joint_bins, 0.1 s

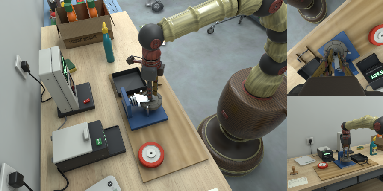R joints 0 20 18 64 0 78 -145, 699 0 118, 1 0 -100, 57 82 0, 19. Torso joints 48. Camera 890 508 754, -19 -61 -77, -94 33 -3

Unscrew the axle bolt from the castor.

129 127 128 129 130 127 172 48 128
